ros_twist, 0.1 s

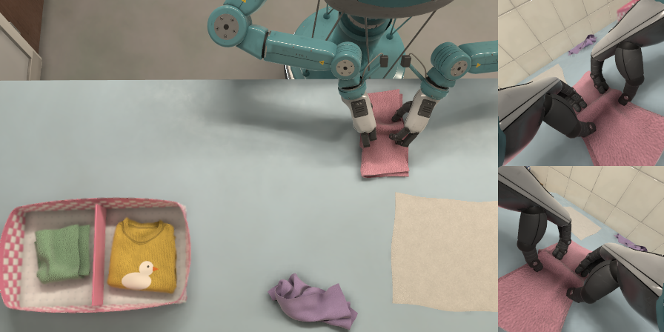R 463 -77 801, 3 27 -96, 99 13 6, 34, tips 16 21 125, 21 68 125, 4 72 125. L 464 -5 801, 1 -28 -96, -99 15 -6, 34, tips 16 -19 125, 21 -67 125, 4 -69 125. Base. Camera 858 -382 2042, -23 0 -97, 1 100 0

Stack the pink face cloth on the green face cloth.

right_twist: {linear: {x: -0.002, y: 0.002, z: 0.004}, angular: {x: 0.00, y: 0.00, z: 0.00}}
right_gripper: {position: 0.026}
right_thumb: {thumb_x: -0.005, thumb_y: 0.012, thumb_z: 0.005}
right_index: {index_x: 0.000, index_y: -0.012, index_z: 0.005}
right_middle: {middle_x: 0.000, middle_y: 0.000, middle_z: 0.000}
left_twist: {linear: {x: 0.000, y: 0.000, z: 0.000}, angular: {x: 0.00, y: 0.00, z: 0.00}}
left_gripper: {position: 0.024}
left_thumb: {thumb_x: 0.000, thumb_y: -0.014, thumb_z: 0.001}
left_index: {index_x: 0.000, index_y: 0.015, index_z: 0.000}
left_middle: {middle_x: 0.000, middle_y: 0.012, middle_z: 0.000}
cmd_vel: {linear: {x: 0.000, y: 0.000}, angular: {z: 0.00}}
